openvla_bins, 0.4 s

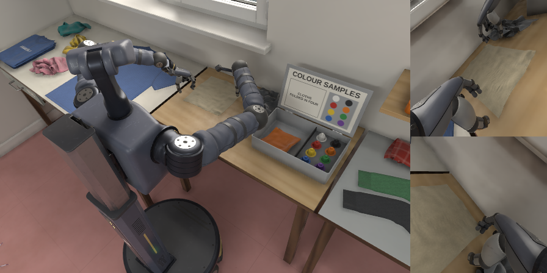R 173 -238 1462, 3 69 72, 29 -70 65, 53, tips 15 13 124, 23 81 126, 6 81 126, -10 40 66, -21 39 59. L -100 -252 1517, 9 73 68, -89 37 -27, 53, tips 15 -13 124, 24 -81 125, 6 -80 125, -10 -40 66, -22 -39 60. Base. Camera 1006, -11 -66 -75

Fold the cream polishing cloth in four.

114 135 125 136 151 145 137 128 129 128 128 128 128 128 128 128 128 128 128 128 128 128 149 113 139 132 110 104 137 128 127 128 128 129 128 128 128 128 128 128 128 128 128 128 128 128 128
